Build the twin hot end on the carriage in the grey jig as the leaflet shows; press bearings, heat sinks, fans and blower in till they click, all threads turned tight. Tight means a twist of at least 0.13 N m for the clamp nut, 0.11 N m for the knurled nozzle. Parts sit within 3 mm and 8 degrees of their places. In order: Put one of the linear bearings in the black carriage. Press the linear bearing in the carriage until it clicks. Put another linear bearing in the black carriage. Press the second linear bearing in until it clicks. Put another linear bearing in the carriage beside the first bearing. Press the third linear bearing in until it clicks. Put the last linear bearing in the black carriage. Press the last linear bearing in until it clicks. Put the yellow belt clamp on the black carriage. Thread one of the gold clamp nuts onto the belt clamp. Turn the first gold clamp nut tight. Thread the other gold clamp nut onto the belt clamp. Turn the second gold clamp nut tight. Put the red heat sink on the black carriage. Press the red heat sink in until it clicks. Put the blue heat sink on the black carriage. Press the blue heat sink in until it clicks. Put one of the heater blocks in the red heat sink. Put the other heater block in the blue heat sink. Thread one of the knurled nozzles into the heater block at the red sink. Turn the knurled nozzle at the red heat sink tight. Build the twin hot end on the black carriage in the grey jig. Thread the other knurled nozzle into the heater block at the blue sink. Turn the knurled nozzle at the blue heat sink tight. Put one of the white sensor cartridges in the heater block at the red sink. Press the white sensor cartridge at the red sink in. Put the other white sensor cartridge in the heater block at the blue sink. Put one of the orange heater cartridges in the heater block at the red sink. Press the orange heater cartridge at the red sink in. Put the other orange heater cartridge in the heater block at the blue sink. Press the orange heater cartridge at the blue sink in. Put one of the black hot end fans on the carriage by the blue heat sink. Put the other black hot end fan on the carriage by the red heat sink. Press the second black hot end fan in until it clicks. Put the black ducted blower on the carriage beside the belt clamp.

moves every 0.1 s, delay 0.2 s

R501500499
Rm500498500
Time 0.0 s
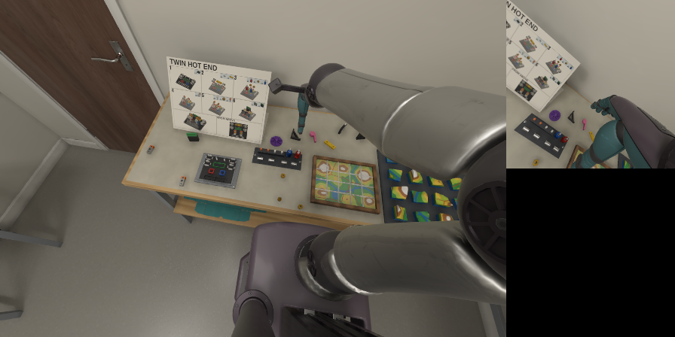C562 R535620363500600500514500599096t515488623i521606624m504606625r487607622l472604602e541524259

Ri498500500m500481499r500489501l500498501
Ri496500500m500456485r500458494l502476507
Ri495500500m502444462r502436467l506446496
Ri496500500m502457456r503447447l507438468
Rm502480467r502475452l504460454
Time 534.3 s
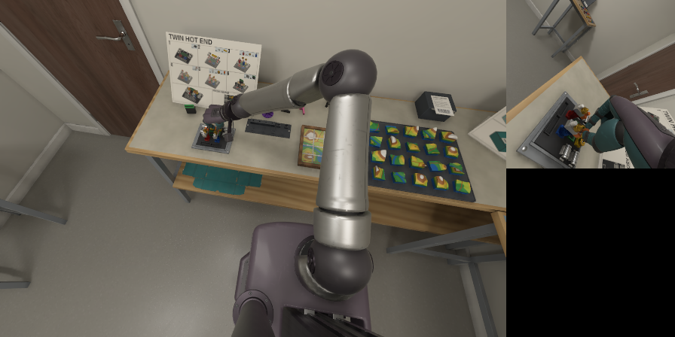C562 R463673390496595531402490516000t515537624i516555626m507546563r490542556l478542551e546567332

Rt500503499i500497499
Rt500499500i500501500
Rt500497500i500503500
Rt500495500i499505500
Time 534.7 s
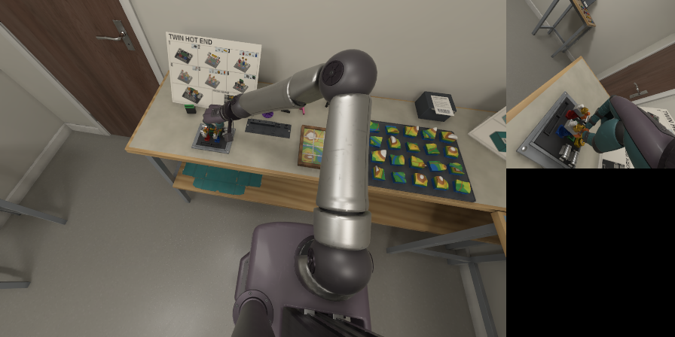C562 R463673390496595531402490516000t515536624i516556626m507546563r490542556l478542551e546567332

Rt500495500i499507500m500498504r500500503l500499501
Rt500498500i499505500m500499504r500499504l501498506
Ri500502500m500500506r500498507l500499504
Rm500500503r500500504l500499503
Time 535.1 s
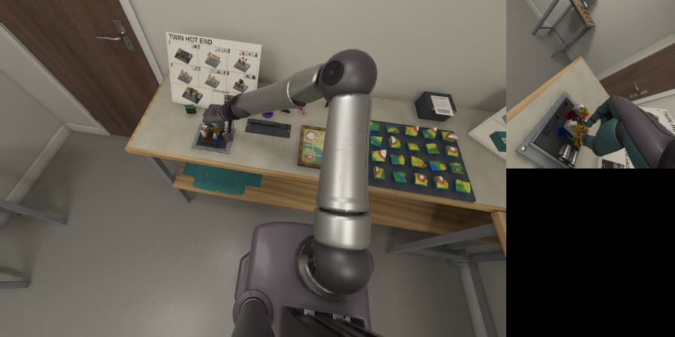C562 R463673390496595531402490516007t515531625i515561626m507544565r490542557l478541552e546567332

Rm500498505r500500504l500500502
Rm500498504r500500502
R501497500496500500500r500500502
R501494500491500500500m499500502r500500502l501500502
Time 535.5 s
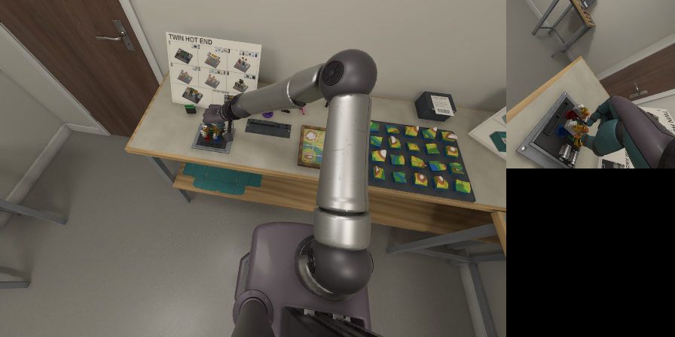C562 R463673390496595531402490516006t515532625i515562626m507543570r490541563l478540557e546567332

R501492502486500500500r500500502e479493495
R502493502483500500500m500501502r500499501e478496497
R503493502482500500500r500499501l500499501e481502500
R505495502483500499500m500501501
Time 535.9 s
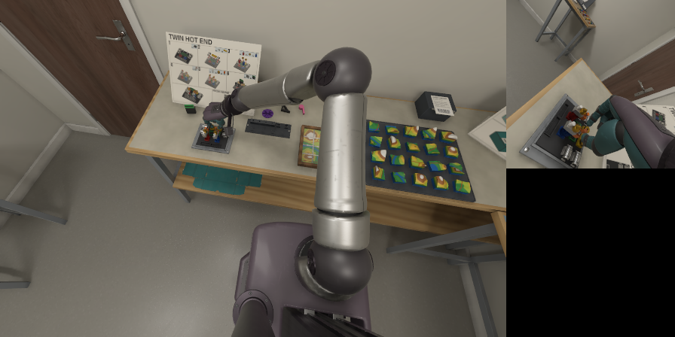C562 R463671390496598519402492517006t515532625i516562626m506543573r490541566l479540559e542565332

R505497501489500499500
hold
hold
hold
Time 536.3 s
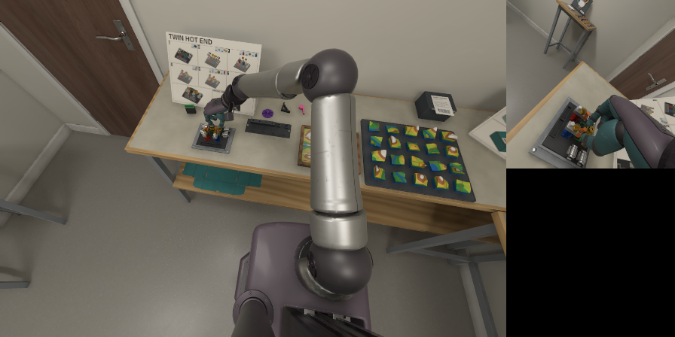C562 R464670390496600501402496519006t515532625i516562626m506544574r490540566l478539560e537566332

hold
Rt500505500i501493500
hold
Rt500505500i501493500
Rt500505500i501493499
Rt499505500
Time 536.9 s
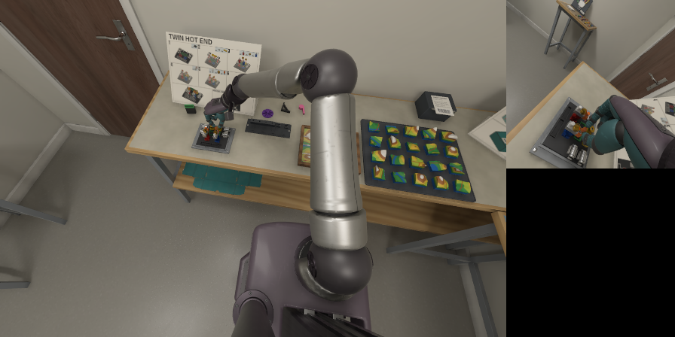C562 R464670390496600501402496518001t515535625i516558626m506544574r490540566l478539560e537566332

Rt500505500i500496499
Rt500502499
Rt501507498i501493498m500500499r500500499l501501499
Rt501505498i501494498m500500497r500500497l501500497
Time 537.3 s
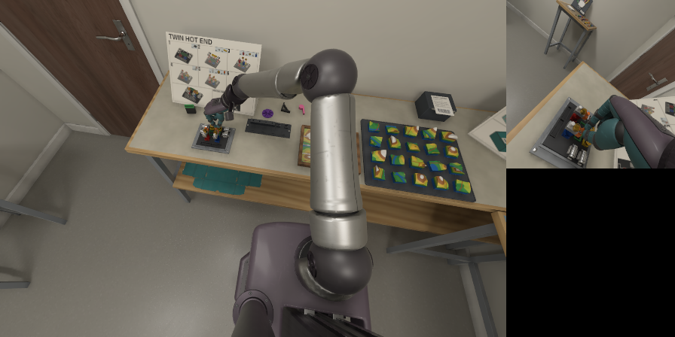C562 R464670390496600501402496518000t515539625i517552626m506544574r490540566l478539560e537566332

hold
R501500499m500500497r500500497l500500497
R501502499m500500497r500500497l500501498
R501504499m500500497r500501498
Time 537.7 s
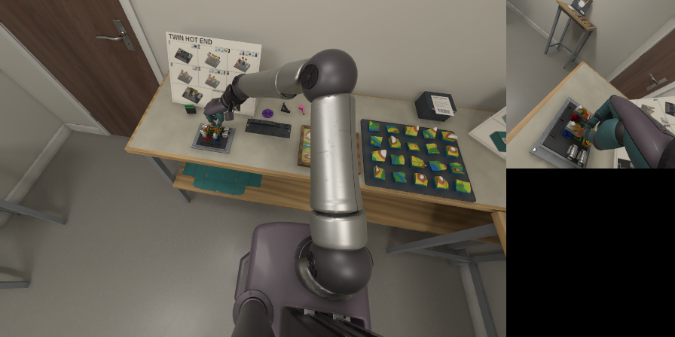C562 R464670390496600501402496518000t515540624i517551625m506544572r490540564l479539558e537566332

R501505499r500501498
R501506498499500500500t500504499i501496499
R501507499
R502508499
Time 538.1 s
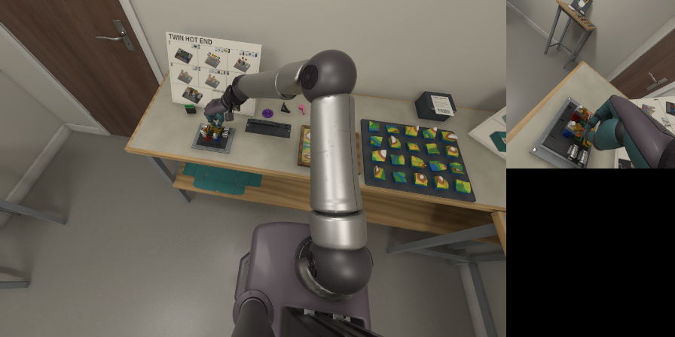C562 R464671391496600501402496519000t515540624i517551625m506544569r490541561l479540555e537567332

R502510499t500504498
R503511499
R503512499i500497499
R503512498
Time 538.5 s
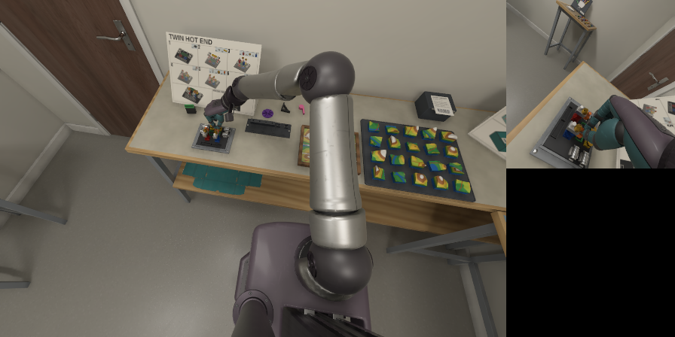C562 R464672391496600500402496519000t515539625i517551625m506544568r490541561l479540555e537568333

R503512498
R503513498
hold
Rt500505498
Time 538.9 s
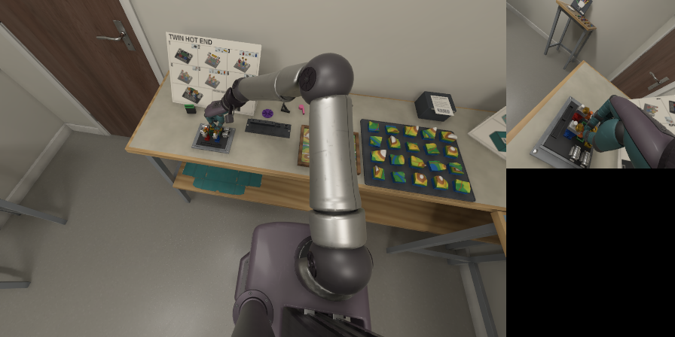C562 R463673391495600500402495519000t515538624i517549625m506544568r490541561l479540555e537570334

hold
Rt500505498i500500499
Ri501500500
R504511498i501501500
R504508498t500504499
R503505498
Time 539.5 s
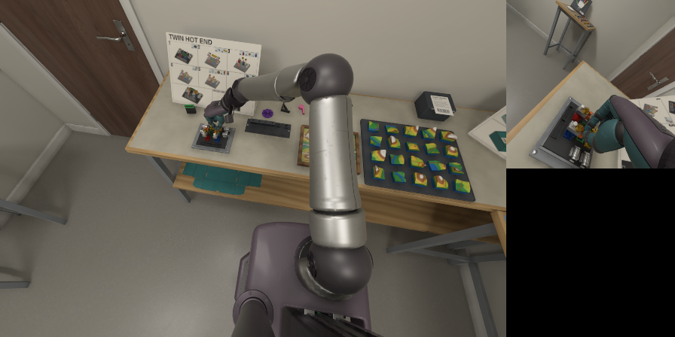C562 R462674393495600501402495518000t515538624i517549624m506544568r490541561l479540555e536570337

R502502497
R501499498
R500496498
R500495498
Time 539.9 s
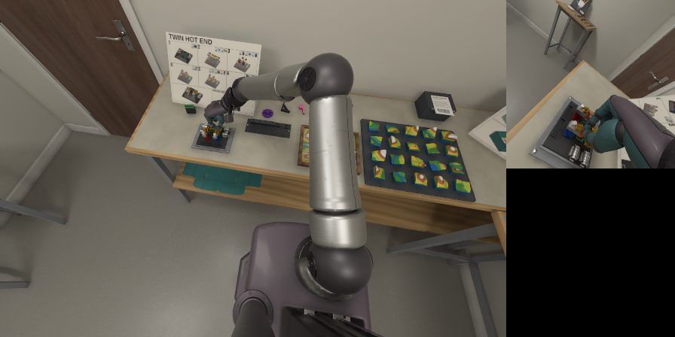C562 R463673391496600500402496519000t515539624i518550625m506544568r490541561l479540555e537569334

R500495498
hold
Ri500498499
hold
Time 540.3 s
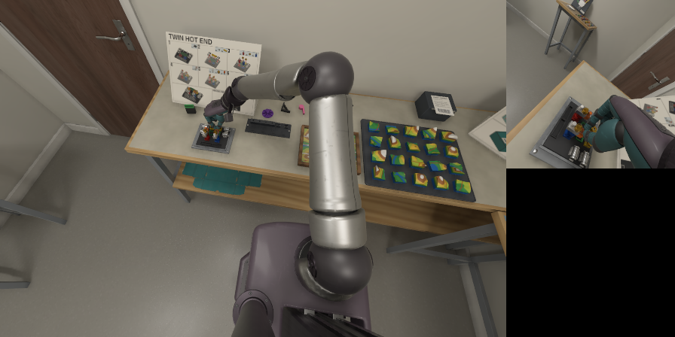C562 R463672390496600500402496519000t515539624i518551625m506544568r490541561l479540555e536568333

hold
R504488500501501500500t500502499i500499500
R510477502501504500500t500496500i499506501m500500502r500500502l500500502
R528474506501508500500t500490500i498513501m500500505r500498503l500499503
R545480511501511500500t500488500i498514500m500500506r500498503
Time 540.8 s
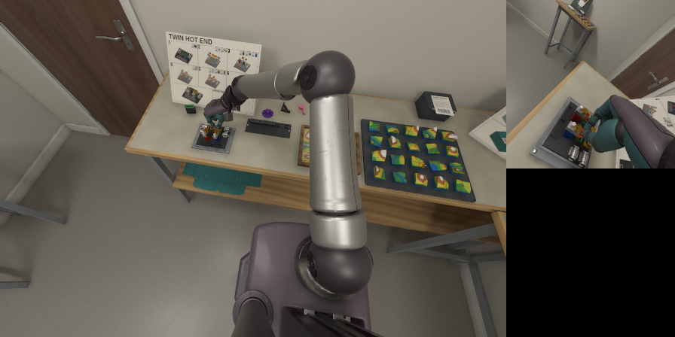C562 R464670391497600501402496519000t515539623i518552625m506544568r490541561l479540555e536568332

R559490515502514500500t500491501i498510500m500500504r500499503l500499502
R564496517502515499500l500500502
R565501517502515499500t500499501
R565502517502515499500r500501501
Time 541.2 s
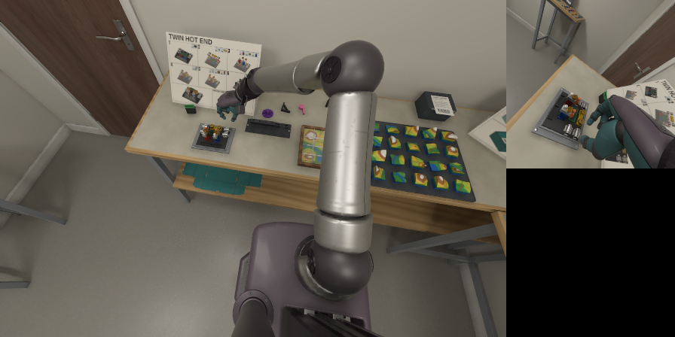C562 R480664395497600503406496533012t514528624i516565626m506544574r490539565l478539558e544560328

R566503517502515499500e525496494
R566502517502515499500t500501500
R565502517501515498500
R565502517501516498500
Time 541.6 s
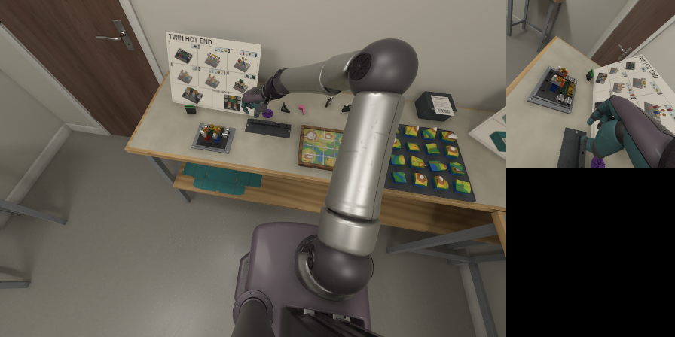C562 R503665402499600506414496550012t515528625i515566626m506544574r490540566l478539560e555558326

R565502517502516498500
R566502517502515498500
R565502517502515499500
R565502518501515499500
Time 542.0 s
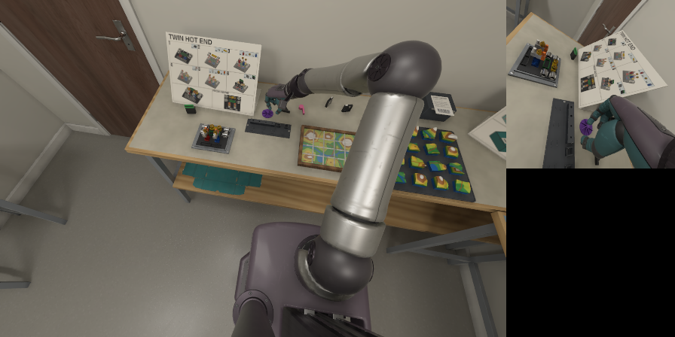C562 R526666408502600507425497566011t515528625i515566626m506544574r490540566l478539560e563558323

R565502518501516498500
R565502517501515498500
R564502517502515498500
R565502517502515498500
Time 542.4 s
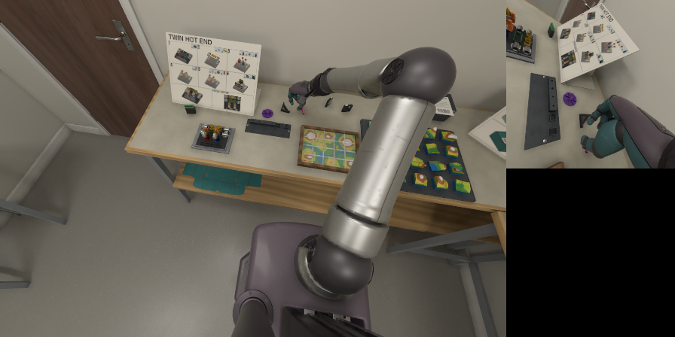C562 R547667414505600508437497577011t515528625i515566626m506544574r490540566l478539560e569560323

R565502517501516498500e505513507
R565502518501516498500
R564502518501515497500
R564502518501515497500
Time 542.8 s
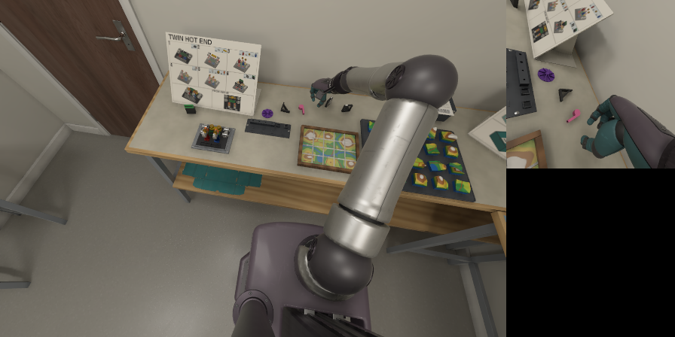C562 R573668422509599508455497589011t515528625i515566626m506544574r490540566l478539560e574564324

R564503517501515497500
R563504517501515498500
R560510516501515498500
R554516515501514498500
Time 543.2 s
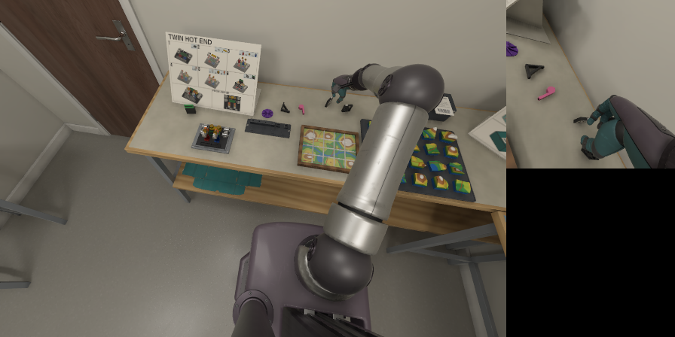C562 R597669429513599506472497596011t515528625i515566626m506544574r490540566l478539560e576571328

R537523510500511498500
R520525505500508498500
R507518502
R502508500
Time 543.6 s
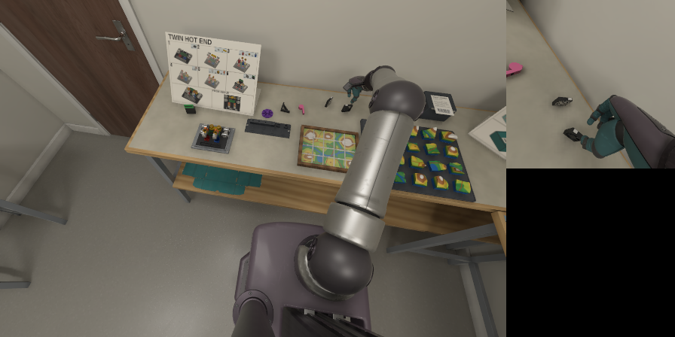C562 R614675433515599504488498599011t515528625i515566626m506544574r490540566l478539560e578584332

hold
hold
hold
hold
R499499499
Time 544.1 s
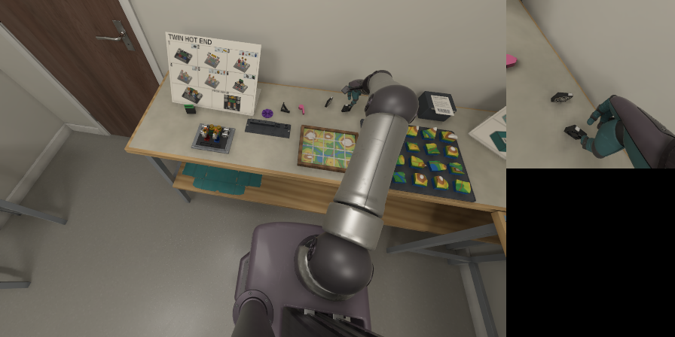C562 R615679434517599504490498600011t515528625i515566626m506544574r490540566l478539560e578588334

hold
R498499499
R499499499
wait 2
R501506499501499500500
R502513499501498500500
R502519499
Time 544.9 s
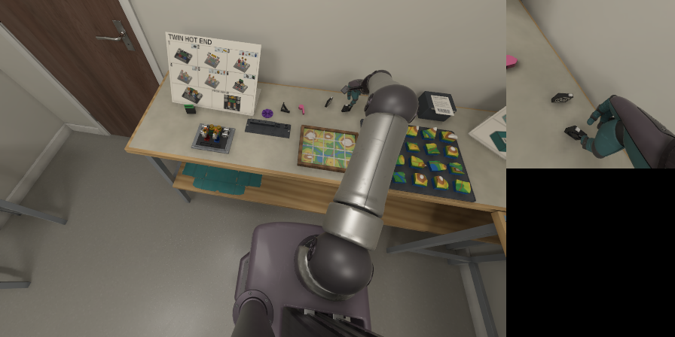C562 R615679434517599504490498600011t515528625i515566626m506544574r490540566l478539560e578587334

R501520499
R500517499
R500514499
R500508499
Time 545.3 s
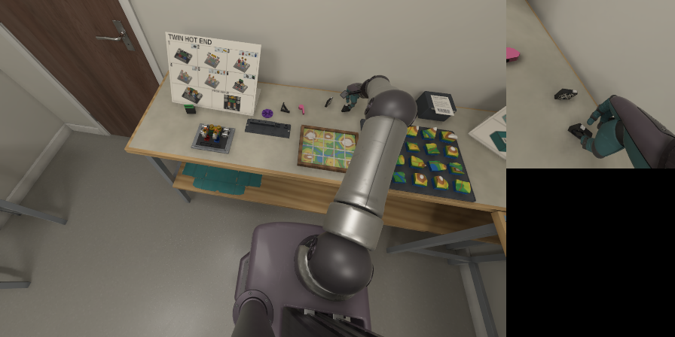C562 R615684434517598505489497599011t515528625i515566626m506544574r490540566l478539560e580592334

hold
hold
hold
Rt500506500i500495500
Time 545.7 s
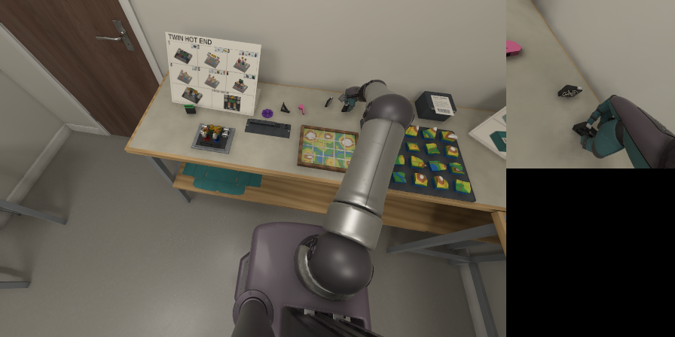C562 R615689434517599505489497599011t515528625i515566626m506544574r490540566l478539560e580595335

hold
Ri500495500
Rt500505500i500495500
Rt500505500i500495500
Rt500505500i500495500
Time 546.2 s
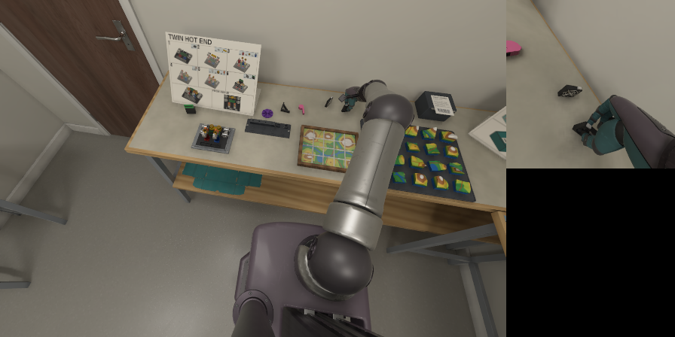C562 R615689434517598505489497599004t515534625i515561626m506544574r490540566l478539560e580595335

Rt500501499i500497499
Rt501506497i501493497m500500499r500500499l501500499
Rt501512495i502488495m500500497r500500497l501500497
Rt502516495i503486495
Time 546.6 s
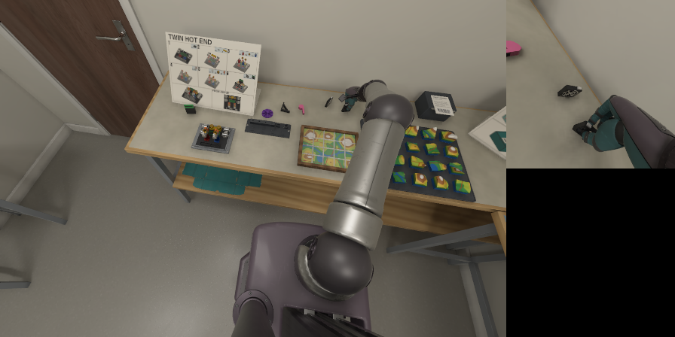C562 R616689434517598505489497599000t515536625i516559627m506544574r490540566l478539560e580595335

Rm500500497r500500497
Rt502514495i502486495m500500497r500500497l501500497
Ri502485494m500500497
Rm500500497r500500497
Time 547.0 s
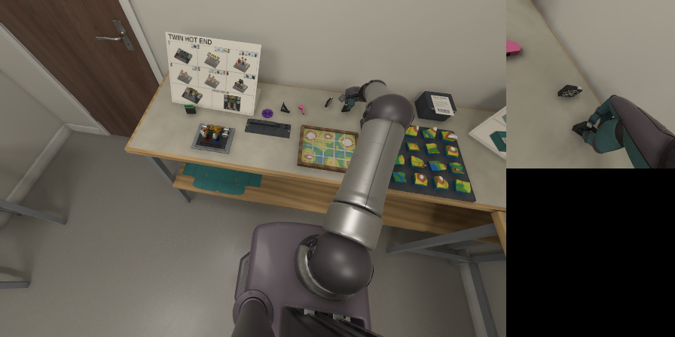C562 R615689434517598505489497599000t515538624i517557626m506544571r490540563l479539557e580595335

Rm500500497r500500497l500500498
hold
R499493498500499500500i501486495m500500497r499501498l500501498
R497482497500497500500
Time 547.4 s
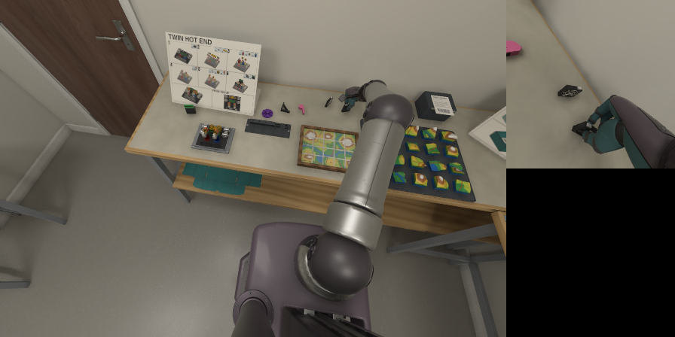C562 R615689434517598505489497599000t515537624i518557625m506544568r491540560l479539554e580595335

R490475491500492500500m500500497r499501498
R477474481501486500500t503514495m500501498r500501499l500501499
R464481473501481500500e511461480
R457488468501478500500
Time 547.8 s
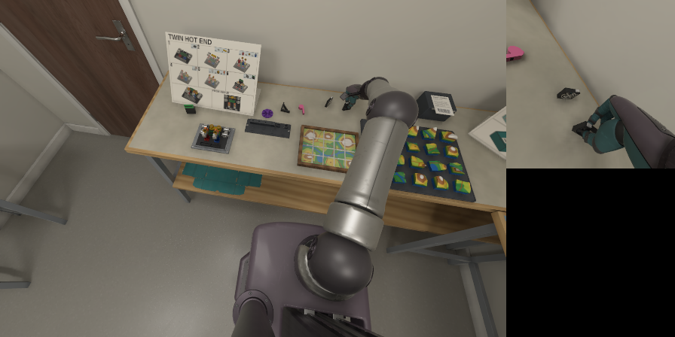C562 R615685434517598505486497599000t515537624i517557626m506544565r490540558l479540552e581590333

R454494467501477500500m500500499r500501499l500501499
R454498466501477501500
R454499466501478501500
R454500466501478501500r499502499
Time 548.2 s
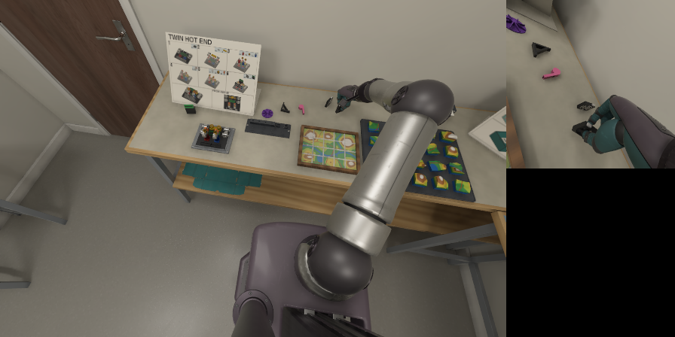C562 R601679424515598511461496592000t515537624i517557626m506545563r490541557l478541552e586577325

R454499466501477501500
R454500466500477501500
R455500466500477501500
R455500466500478501500
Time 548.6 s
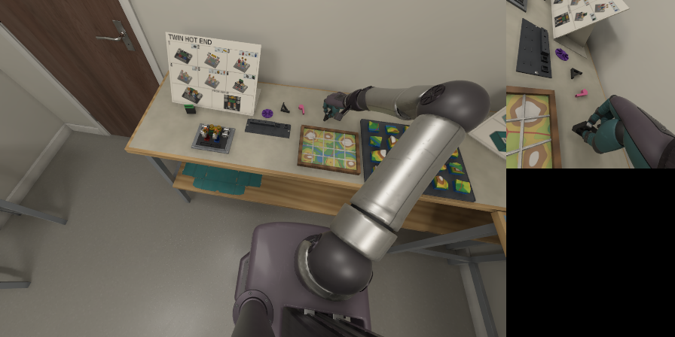C562 R584679412511598516437494578000t515537624i517557626m506545563r490543556l478542551e592572318

R455499467501478501500
R455499467501478501500e501495495
R455500467501477501500
R455500466500477501500
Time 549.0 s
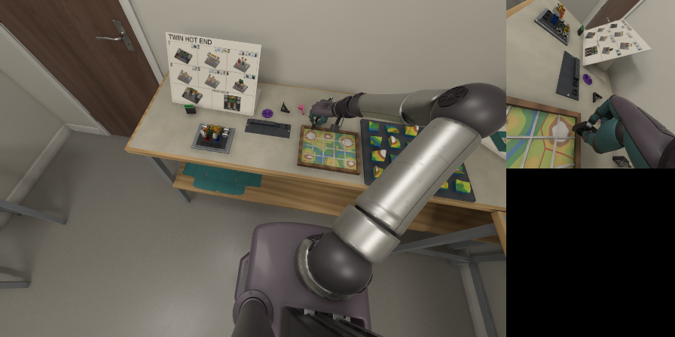C562 R567679400505598519418493557000t515537624i517557626m506545563r489543556l478542551e595569313

R455500467500478501500
R455499467500478501500
R455500467500478502500
R455501467500477502500
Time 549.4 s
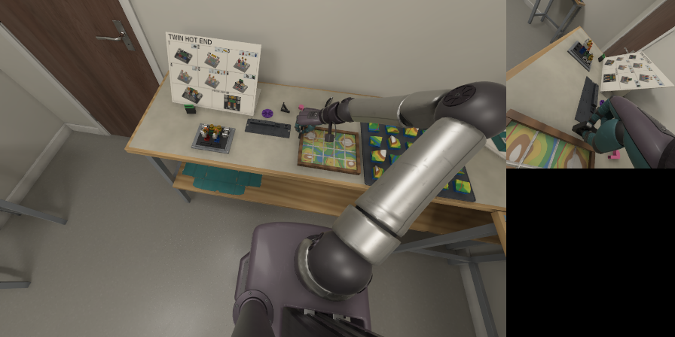C562 R551679389499598520405492532000t515537624i517557626m506545563r489543556l478542551e595568312

R456504468500478501500
R458509469500478501500
R465515474500481501500
R477521482500485501500e493517518
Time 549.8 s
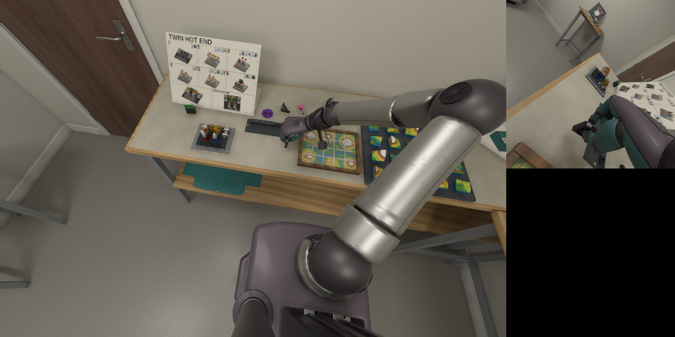C562 R534680377492598520401491504000t515537624i517557626m506545563r489543556l478542551e593568314

R488520491500490501500
hold
R499504498t504514495
hold
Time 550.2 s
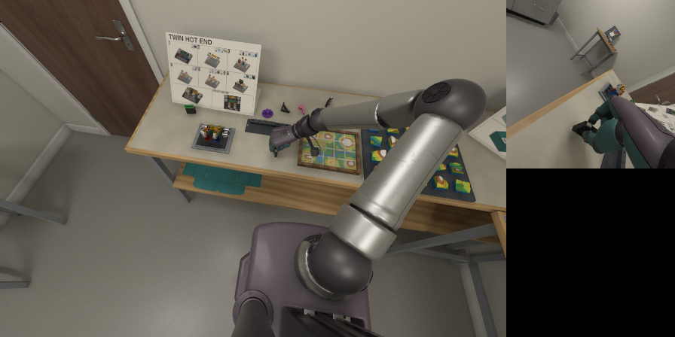C562 R525686370487598518402490484000t515537624i517557626m506545563r489543556l478542551e591573320

hold
hold
hold
hold
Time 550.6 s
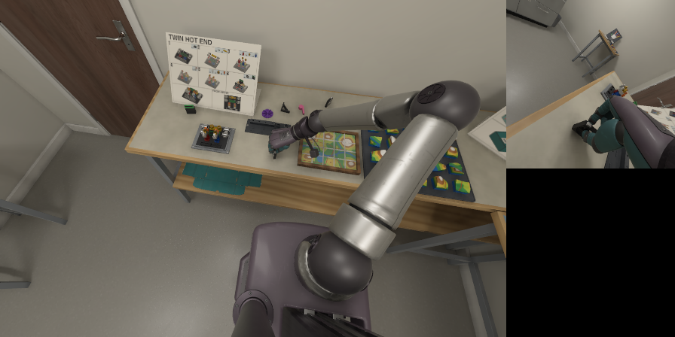C562 R524688370487598517402490483000t517537624i517557626m506545563r489543556l478542551e591574321

R501500499
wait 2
R501500500500499500500t501514495
R500501500501497499500
R500502500501495499500
R500502500501494499500
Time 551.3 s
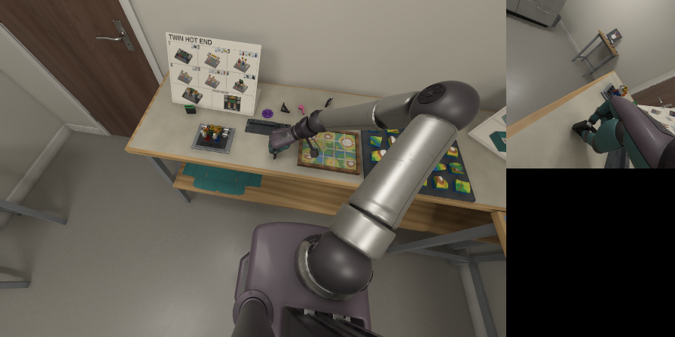C562 R525688370486598517402489483000t517537624i517557626m506545563r489543556l478542551e591574321

R501502500501494499500
R500502499501494499500
R500502500501495499500
hold
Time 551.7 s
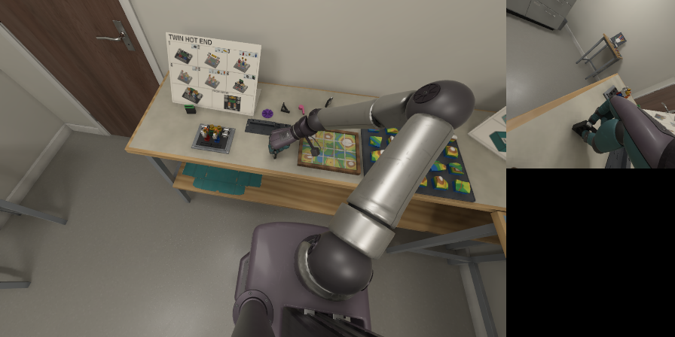C562 R525689370487598517403491476000t516537624i517557626m506545563r489543556l478542551e589575322

hold
R500499499
R500499499500501500500
hold
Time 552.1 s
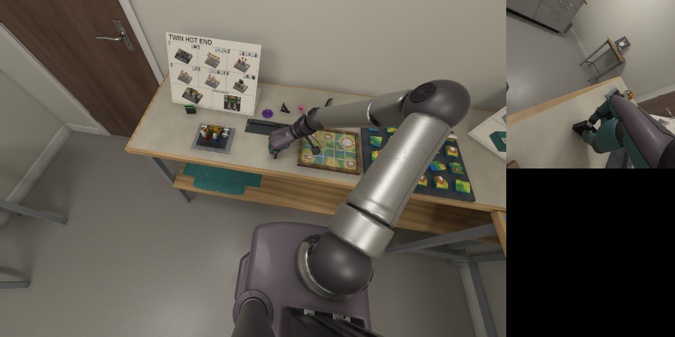C562 R525689371486598517404492472000t516537624i517557626m506545563r489543556l478542551e589575323

R500500499
hold
hold
Rt502513496
Rt501506498i501493498
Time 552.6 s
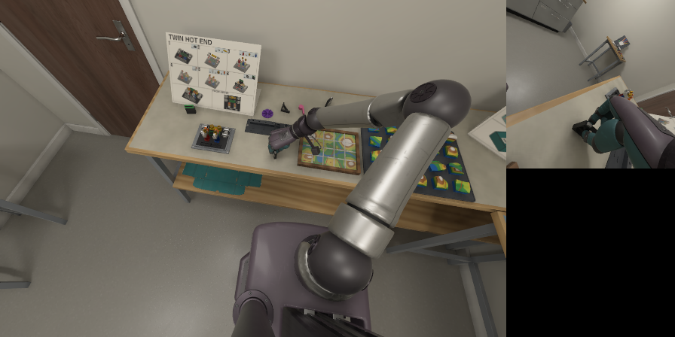C562 R524689371487598518404492473000t516537624i517557626m506545563r489543556l478542551e589575323

Rt500499500i500501500
Rt500498500i500503500
Rt500496500i499504500
Rt500493500i499507500m500499503r500498502l500499502
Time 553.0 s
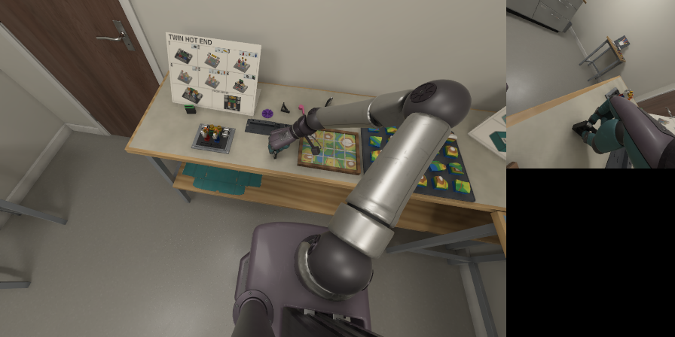C562 R524689371487598517404492473000t516536624i517557626m506545563r489543556l478542551e589575323

Rm500500504r500499504l500499503
Rt499496500m500497506r500498507l501498506
Rm500499507l501499504
Ri499500499m500500505r500500504
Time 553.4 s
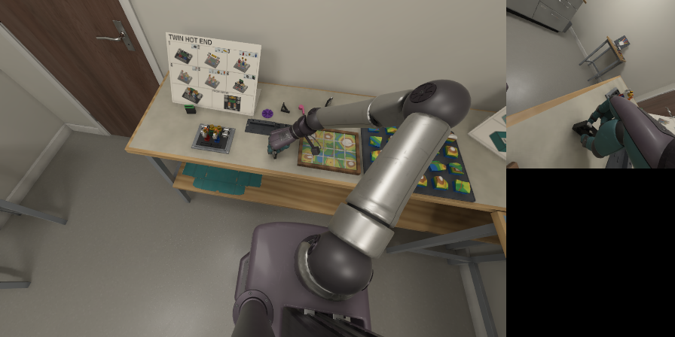C562 R524689370487598517404492473009t516530624i516564626m506544565r490542557l478541552e589575323

Rm500501504r500500502l500500502
Rr500500502
Rm500500502r500500502l500500502
Rm500500502r500500502
hold
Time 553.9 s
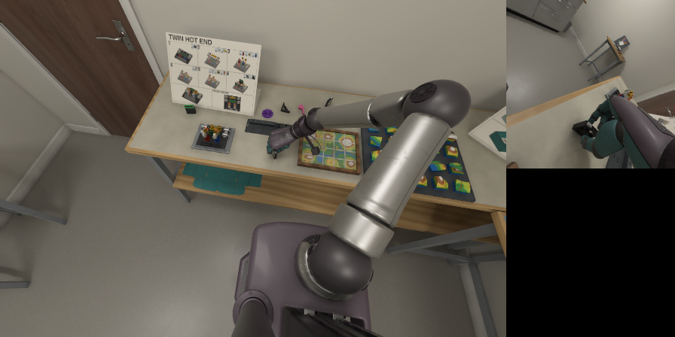C562 R524689370487598518404492473011t515529624i515565625m506543573r490541564l478540558e589575323

Rr500499501
Rt500497500i500502500l501499501
R500492499t500486500i500514500
R500481498t500485500
R500475498501505500500
R500479498501511500500t500495500i500504500
R499487498502516500500
